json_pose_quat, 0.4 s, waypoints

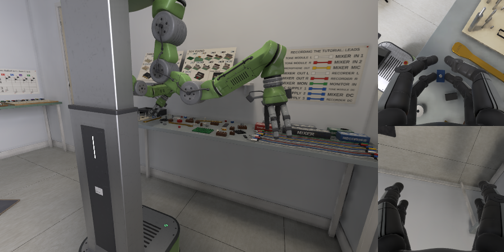R 64 -649 952, -1 -20 -98, 98 21 -5, 126, tips 18 -74 147, 18 74 147, -18 74 147, -18 -74 147. L 498 221 854, -29 49 -82, 86 50 0, 10, tips 18 13 146, 18 -13 147, -18 -15 147, -18 14 147. Base. Camera -605 -628 1107, 87 42 -24, 44 -90 2
{"right": {"position": [0.064, -0.649, 0.952], "rotation": [0.061, 0.623, 0.775, -0.081], "gripper": 0.126, "thumb": [0.018, -0.074, 0.147], "index": [0.018, 0.074, 0.147], "middle": [-0.018, 0.074, 0.147], "ring": [-0.018, -0.074, 0.147]}, "left": {"position": [0.498, 0.221, 0.854], "rotation": [0.258, -0.476, -0.828, -0.149], "gripper": 0.010, "thumb": [0.018, 0.013, 0.146], "index": [0.018, -0.013, 0.147], "middle": [-0.018, -0.015, 0.147], "ring": [-0.018, 0.014, 0.147]}, "base": [0.000, 0.000, 0.000]}

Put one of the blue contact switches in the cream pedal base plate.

{"right": {"position": [0.064, -0.649, 0.951]}, "left": {"position": [0.498, 0.221, 0.906], "thumb": [0.018, 0.013, 0.147], "middle": [-0.018, -0.008, 0.145], "ring": [-0.018, 0.009, 0.145]}}
